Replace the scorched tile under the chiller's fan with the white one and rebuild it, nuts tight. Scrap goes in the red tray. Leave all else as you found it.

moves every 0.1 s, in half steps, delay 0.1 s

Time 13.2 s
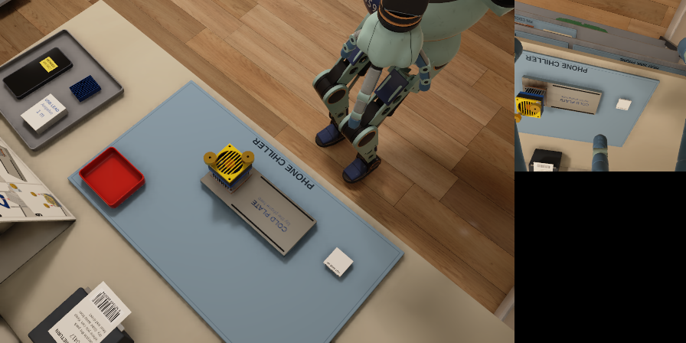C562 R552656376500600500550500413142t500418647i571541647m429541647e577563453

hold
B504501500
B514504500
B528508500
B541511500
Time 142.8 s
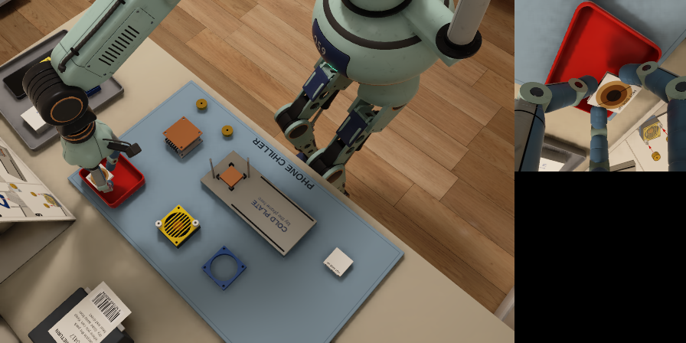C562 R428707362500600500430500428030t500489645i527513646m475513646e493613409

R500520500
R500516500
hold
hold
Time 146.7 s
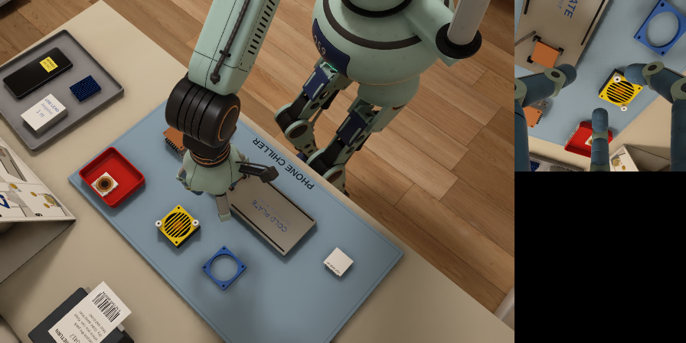C562 R491686338499600500430500428052t500467646i529517646m470517647e528579403

R592522466
R590528465
R590532465
R592532466
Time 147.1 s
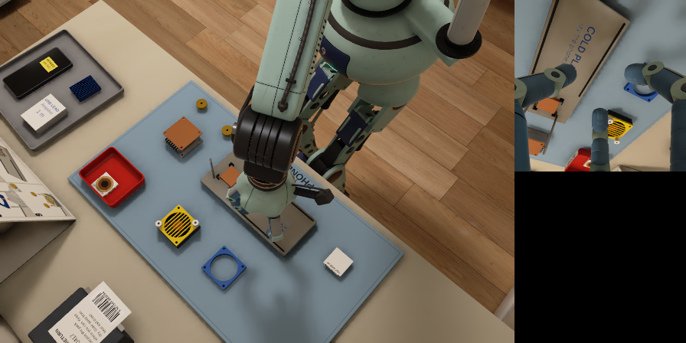C562 R512691331499600500430500429052t500467646i529517646m470517647e536581398

R590530467
R588530467
R583530470
R574528472
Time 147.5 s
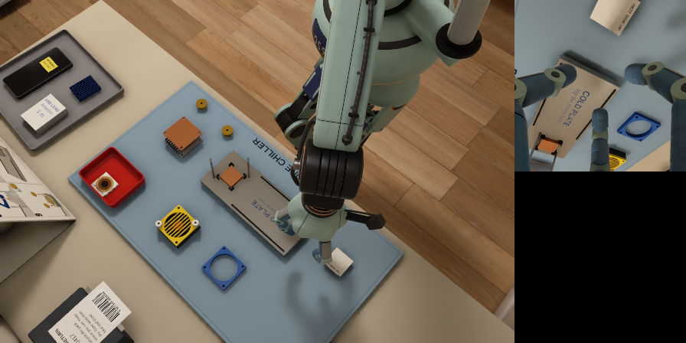C562 R532698323500600500430500429052t500467646i529517646m470517647e544585391

R554522480
R536520486
R518510494
R504504499
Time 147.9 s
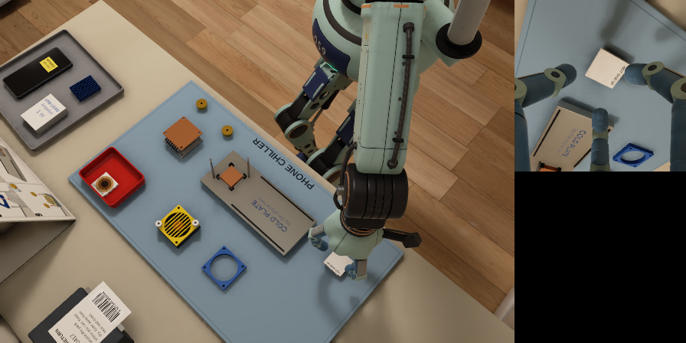C562 R542703319500600500430500428052t500467646i529517646m470517647e548588387

hold
hold
R500516502t500498500i501501500m499501500
R498532502
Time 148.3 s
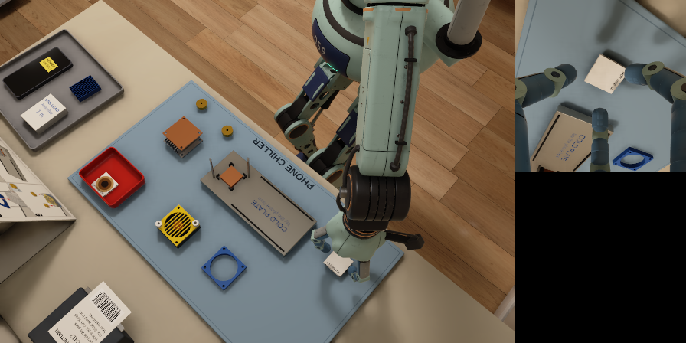C562 R543703319500600500430500428052t500467646i529517646m470517647e548588387

R498536502
R498532500i501500500
R500526500
R500518500
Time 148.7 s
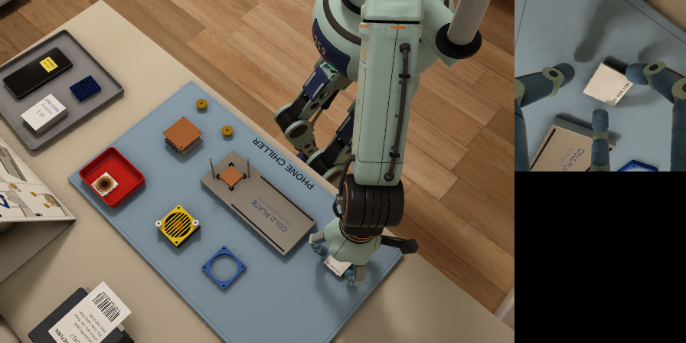C562 R542711319500600500430500428055t500465646i530518646m469518647e548592384

hold
hold
hold
Rt500504500i496498500m504498500
hold
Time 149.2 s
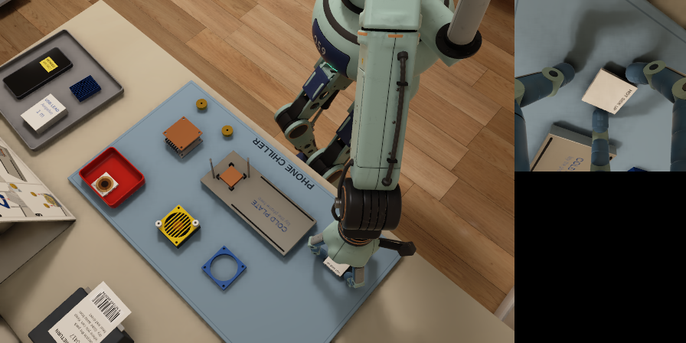C562 R542713319500600500430500428055t500465646i531518646m469518647e547593384

Rt500504500i496498500m504498500
Rt500504500i496498500m504497500
Rt500504500i496498500m504497500
Rt500504500i501500500m499500500
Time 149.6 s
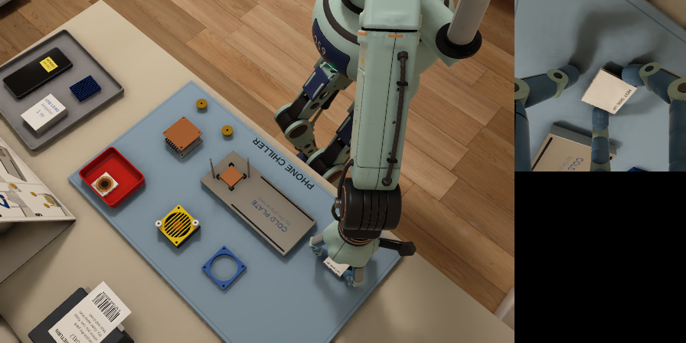C562 R542713319500600500430500428045t500470646i527515647m473515647e547593384

R500502500t500504501i501501500m500501500
Rt500504501
Rt500505500m500501500
Rt500506500
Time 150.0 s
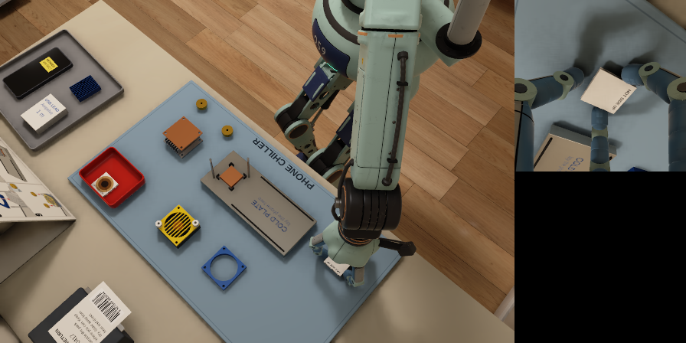C562 R542713319500600500430500428043t500475647i528516647m473515647e547593384

Rt500506500
Rt500506500
Rt500507499
Rt500507499
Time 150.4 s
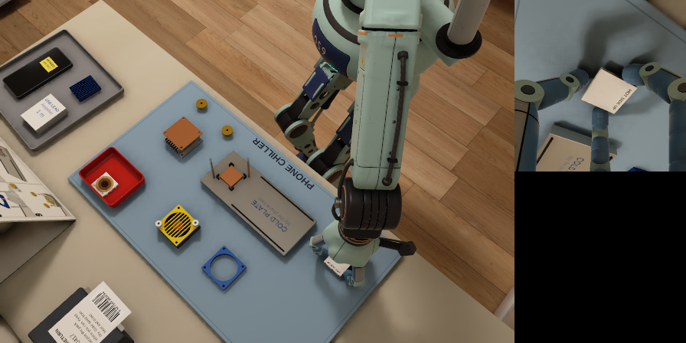C562 R542713319500600500430500428039t500480647i528516647m473516647e547593384

Rt500506499
Rt500506500
Rt500506500
Rt500505500
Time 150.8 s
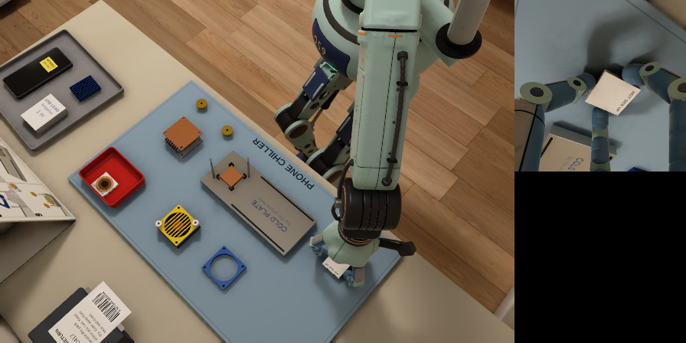C562 R542713319500600500430500428035t500488647i528516647m473516647e547593384

Rt500506499
Rt500507499
Rt500503498i497498499m503498499
Rt500505497i493496498m507496498
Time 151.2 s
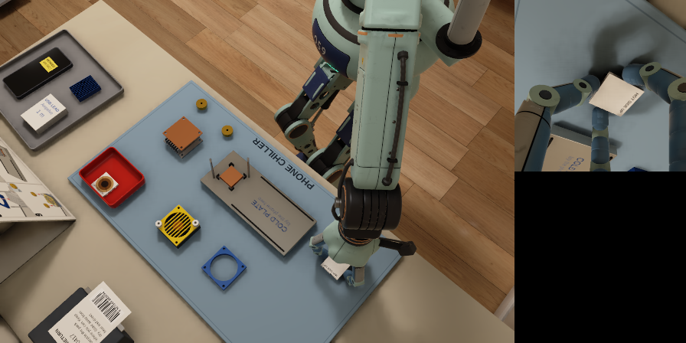C562 R542712319500600500430500428032t500491648i528516647m473516647e547593384

Rt500508495i489493496m511493496
Rt500509495i489494496m511494496
R498498500
R498490498i490496497m510496497
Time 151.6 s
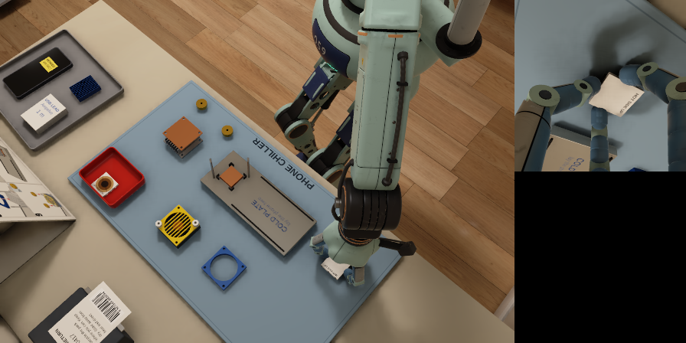C562 R542713319500600500430500428028t500492646i526514646m474513646e547593384

R498480498
R498464502
R492452508t500501499i488496496m511496496
R474446525t500500501i488497496m512497496
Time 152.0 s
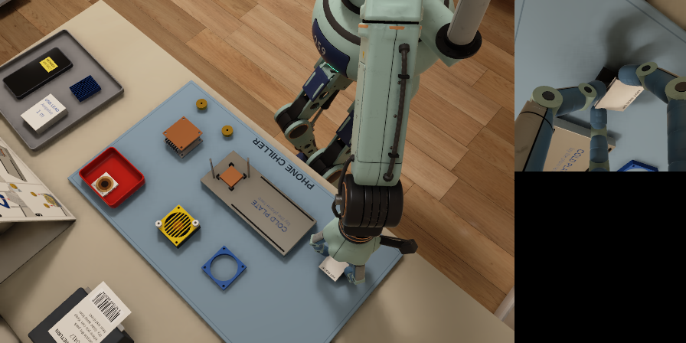C562 R542707320500600500430500428023t500498643i526513646m475513646e547588387

R451448542t500499501
R436454555i488498496m512498496
R428458562t500501499
R428460563
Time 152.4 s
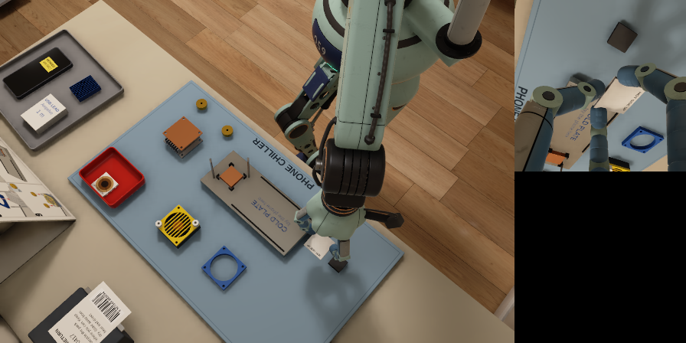C562 R530696329500600500430500428023t500496644i525512645m476512645e542578398

R428462563
R428464563m512499497
R426466563
R424476565t500500501i488498496m513499496
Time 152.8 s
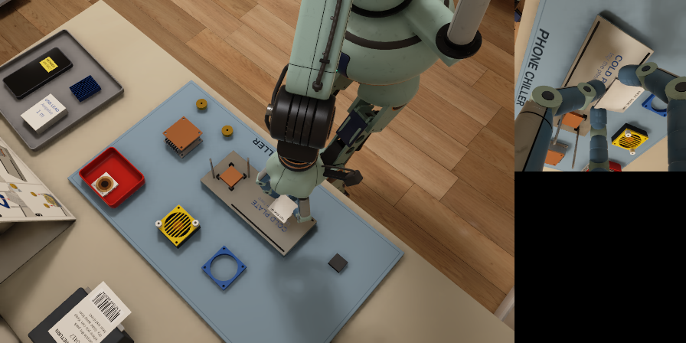C562 R515688344500600499430500428024t500497644i526513646m475512646e536571410

R425488567i487498496m514498495
R430496562t500499500
R436500555t500503498i490496497m510496497
R449500544
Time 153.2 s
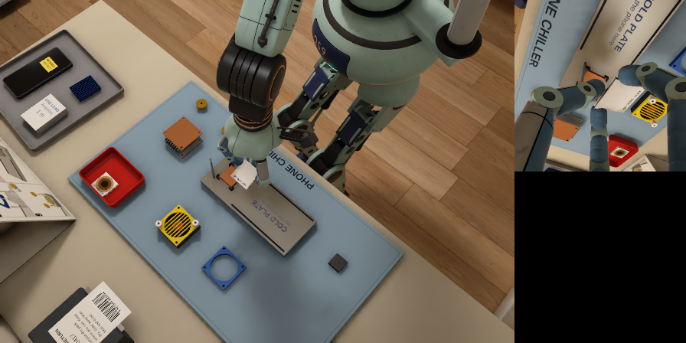C562 R499685358500600500430500428024t500496644i526513646m475513646e531568417

R464500531
R482500516
hold
Ri489498497
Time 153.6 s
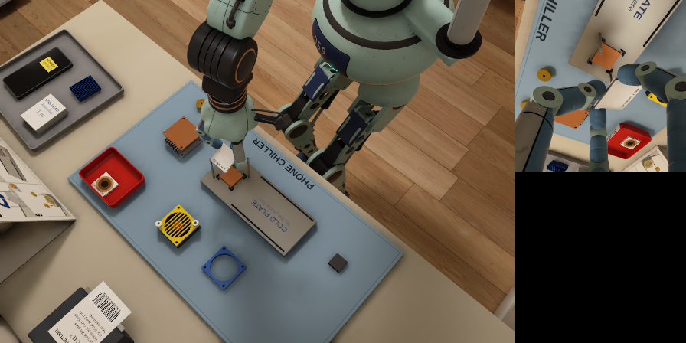C562 R492685364500600500430500428024t500497644i526512646m474512646e530568419

Rm511497497
R500500500500500502500
R503504503497500505500
R507506506492500508500m511498496
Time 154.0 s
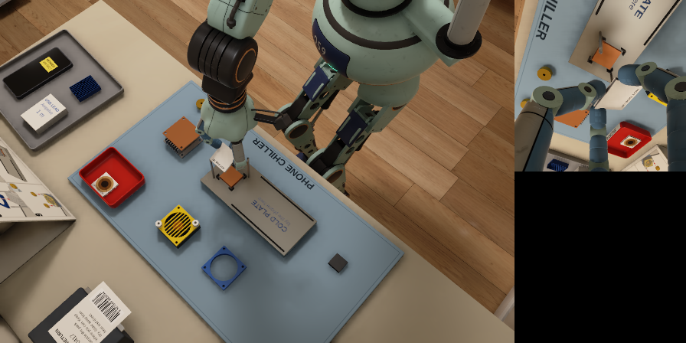C562 R492685363499600500430499428024t500497644i526512646m474512646e530567419

R510508509487500511500
R508508508486500515500
R508508508486500515500
R509508506487500511500
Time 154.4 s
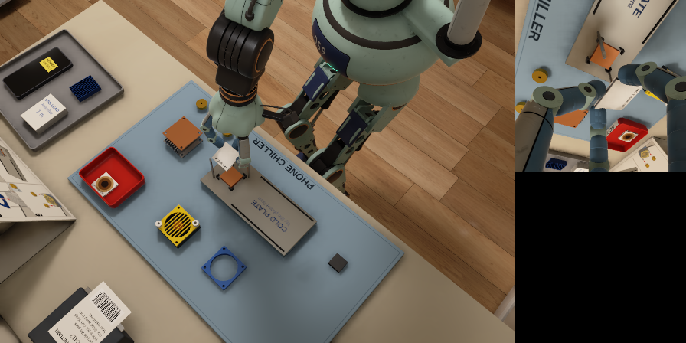C562 R494687365489599491431486429024t500497644i526512646m475512646e534564423

R507512504492500508500
R503514503495500505500
R502520502m512498497
R500526500
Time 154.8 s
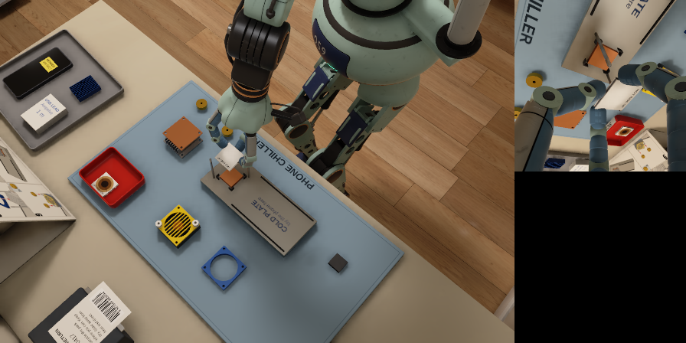C562 R495690366484597485432478430024t500497644i526512646m475512646e534563423

R500534500
R500536500m512498496
R500534500t500501499
R502536500
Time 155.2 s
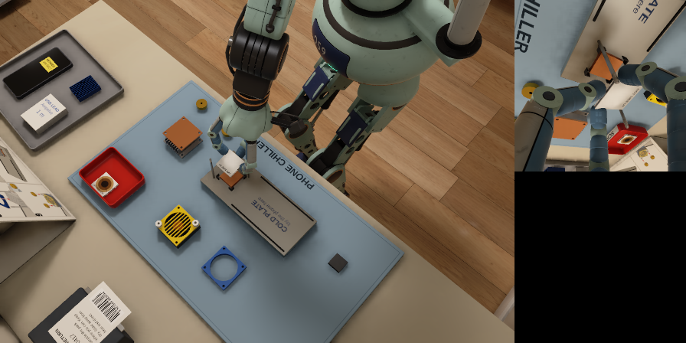C562 R495697366484598485432478430024t500497644i526512646m475513646e531567419

R500532500i488498496
R500528500
R500522502
R500516500
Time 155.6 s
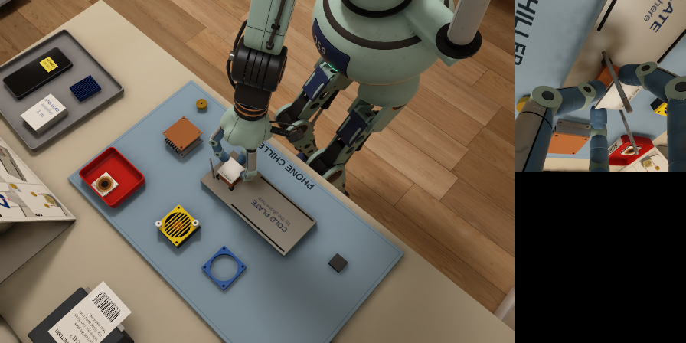C562 R495704366484598485432478430024t500497644i526512646m475512646e528570415

R500508500
hold
hold
R500502500
R500506502
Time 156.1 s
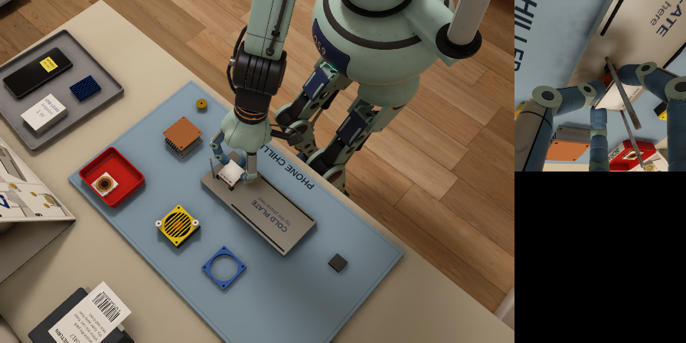C562 R495706366484598485432478430024t500497644i526512646m475512646e528571415

R500508502t500501500
R500506500
R500506500
R500506500
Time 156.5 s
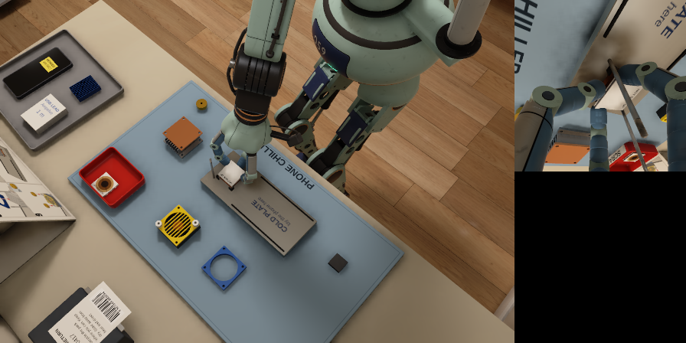C562 R495707366484598485432478430024t500497644i526512646m475512646e527572414

R498502498
R498500498
hold
hold
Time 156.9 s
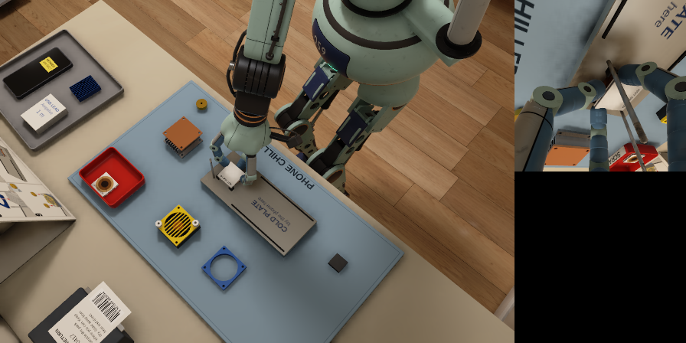C562 R494708366484598485432478430024t500497644i526512646m475512646e527572413

Ri491498497m509499497
Rt500501500i497500499m503500499
R500502500t500499500i501501500m499500500
Rt500496500i503502500m498501500
Rt500494500i504502500m496502500
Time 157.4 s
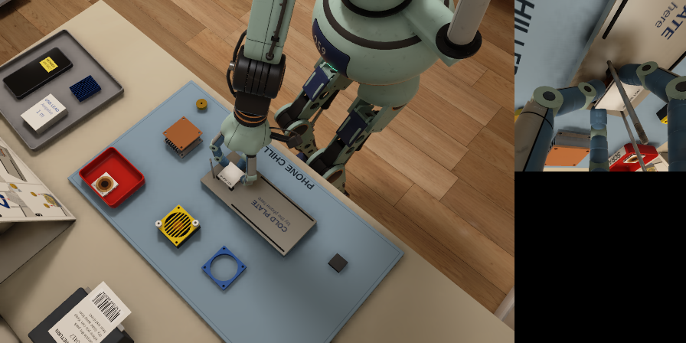C562 R495708366484598485432478430026t500496644i527513646m473513646e527572413

Rt500472502i514510500m486510500
Rt500473502i511508500m489509500
Rt500478501i505505500m495505500
R500502500t500485501i497499500m503499500
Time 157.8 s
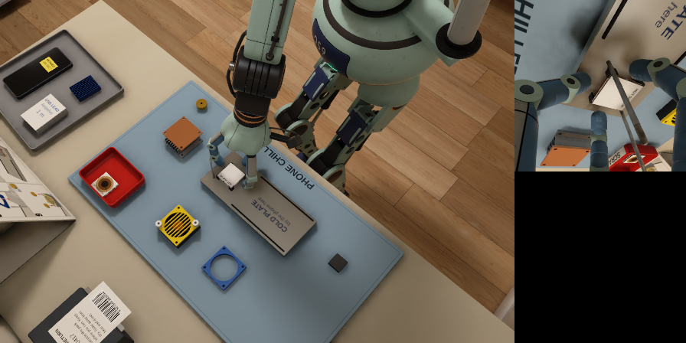C562 R494708366484597485432478430058t500475645i538521646m463521646e527572413

Rt500487502i493497500m507497500
Rt500497501
hold
Rt500503500
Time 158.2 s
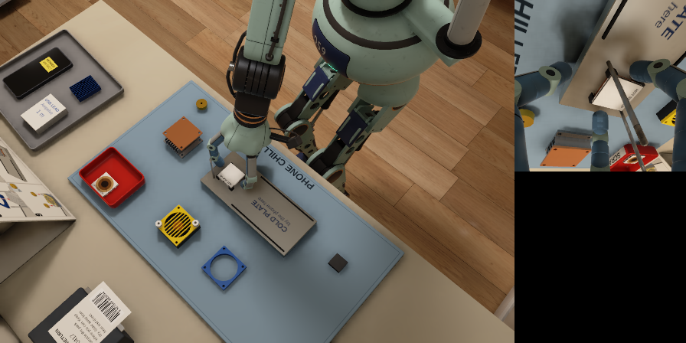C562 R494708366484598485432478430058t500462647i532519646m468519646e527572413

hold
Rt500501500
R500502500
hold
R500502500
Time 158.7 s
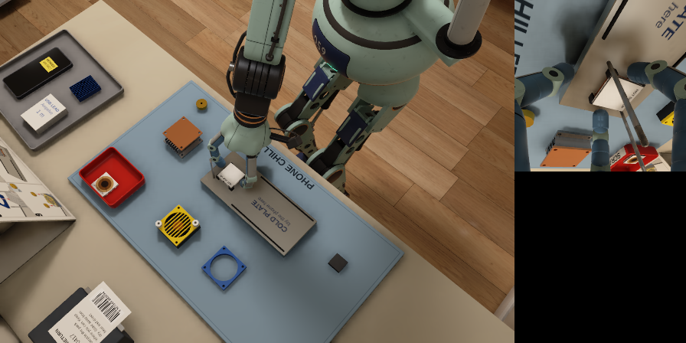C562 R494708366484598485432478430056t500465647i532518646m469518646e527573413

R500502500
hold
hold
hold
R500492500
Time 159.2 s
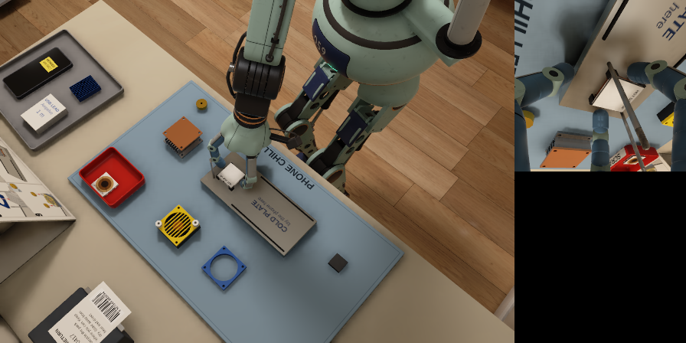C562 R494709366484598485432478430056t500465647i532518646m469518646e527573413

R500484500
R500474500503500497500
R498466500508500494500
R498454500511500488500
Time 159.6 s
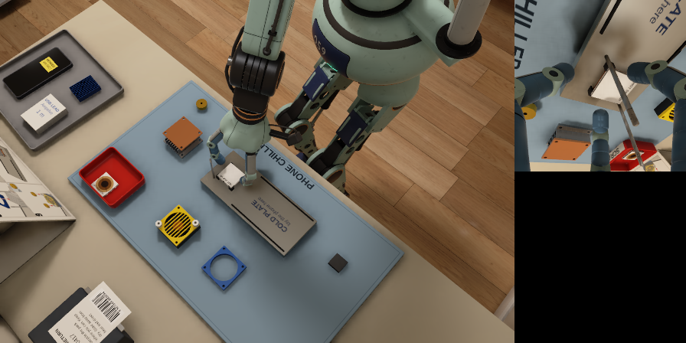C562 R494703366486598487431481430056t500465647i532518646m469518646e528570416

R498444498514500485500
R498440498516500485500
R498442498516500485500
R498452498510500490500
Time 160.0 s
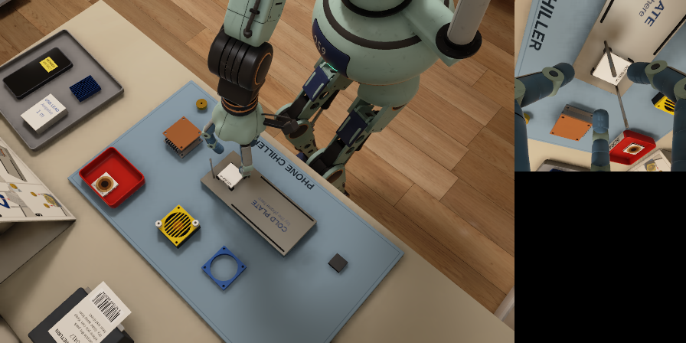C562 R495691366497600498430497428056t500465647i532518646m469518646e530567419

R498464500505500495500
R500482500
R500494500
hold
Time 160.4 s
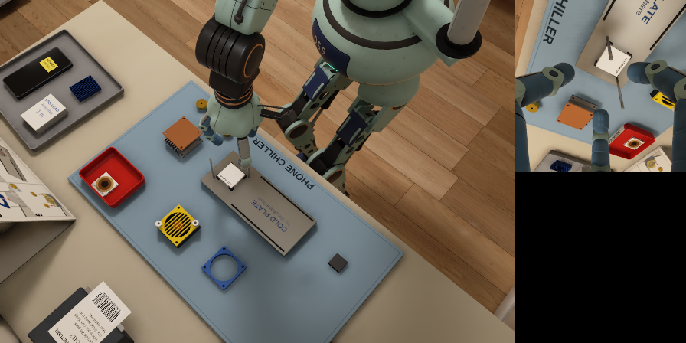C562 R494686366500600500430500428056t500465647i532518646m469518646e531566420

hold
Rt500493500
Rt500492501
Rt500492501
Rt500491500
Rt500491500
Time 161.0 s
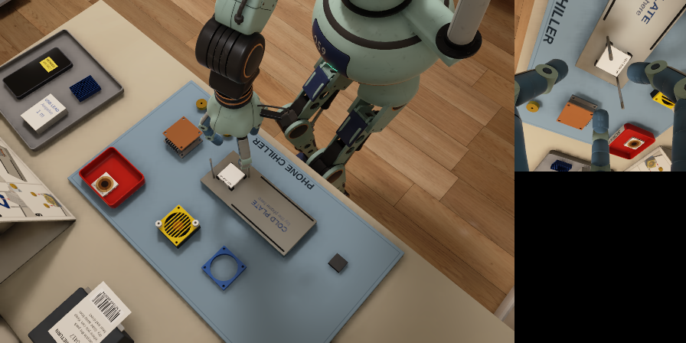C562 R494686366500600500430500428061t500456648i532518646m469518646e531566420

Rt500491500
Rt500491500
Rt500491499
Rt500491499
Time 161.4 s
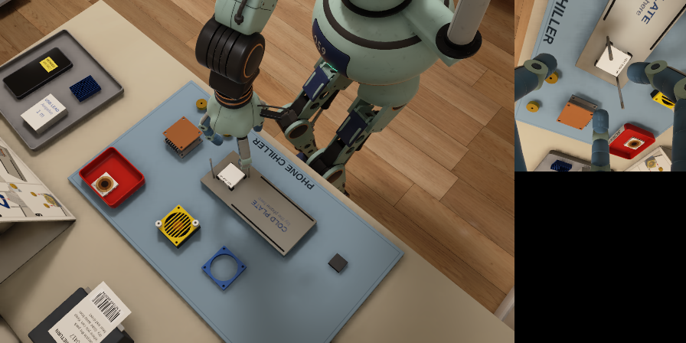C562 R494686366500600500430500428069t500445647i532518646m469518646e531566420

Rt500493499
Rt500495500
Rt500497500
R498500502500496500500t500497500
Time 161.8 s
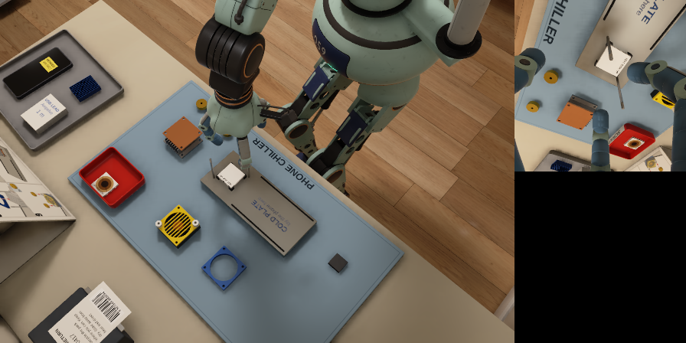C562 R494686366499600500430500428075t500436646i532518646m469518646e531566420

R483500511500476500500t500497500
R464500523500452500500
R447500535500428498500t500498500
R435502542500408500500t500498500
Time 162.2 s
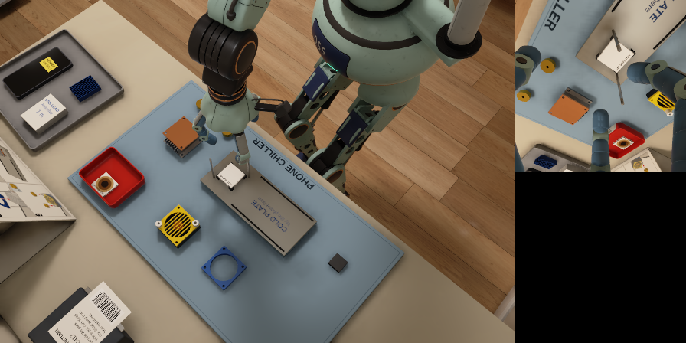C562 R489686369500600500451500413077t500433647i532518646m469518646e528567422

R428506545500398500500t500498500
R428514545500396500500t500498500
R442536536500398502500t500498500
R459556526500404502500t500498500
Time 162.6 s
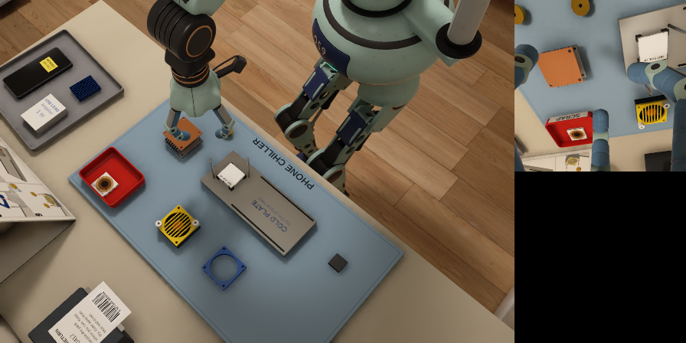C562 R474688379501600499524499403078t500431647i532518646m469518646e521570424

R476556517502422502500
R486542509502444502500
R495522505500470502500
R500508502500490500500
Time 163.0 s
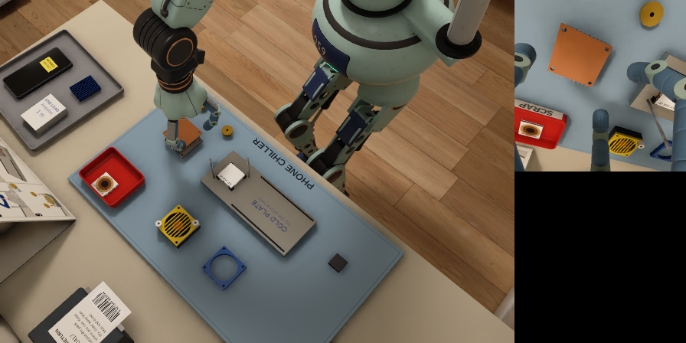C562 R469699382500600500569500428079t500429647i532518646m469518646e515574422

hold
hold
R500516500t500501500
R500532500
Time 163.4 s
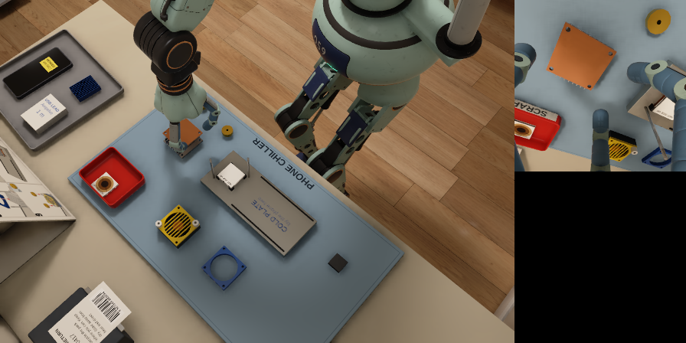C562 R469699382500600500571500429079t500429647i532518646m469518646e515575421

R500534500
R500530500
R500524500
R500518500
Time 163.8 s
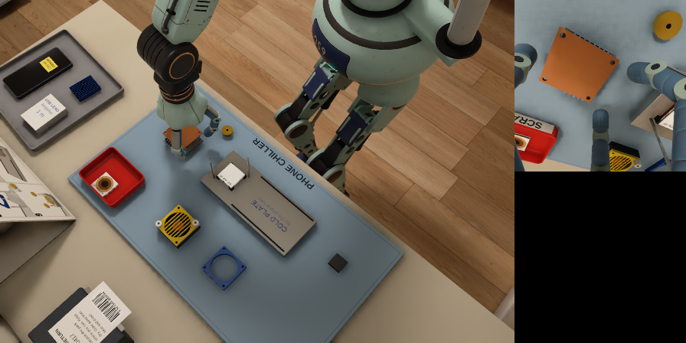C562 R469707382501600500571500429079t500430647i532518646m469518646e512579419

R500510500
hold
hold
Rt500512501i494497501m506496501
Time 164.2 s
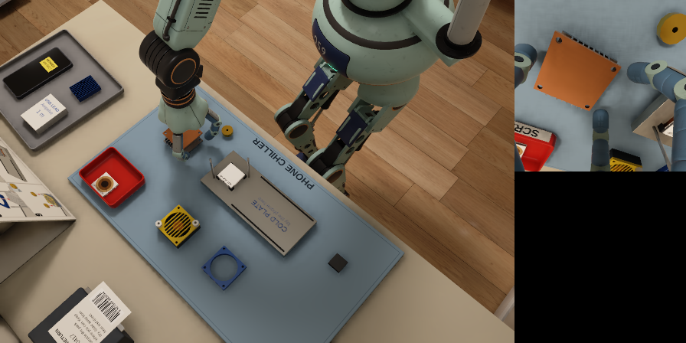C562 R469708382500600500571500429079t500430647i532518646m469518646e511579418

Rt500517502
Rt500516501i494497501m506496500
Rt500514500i495497500m504497500
Rt500515499i493495499m506495499
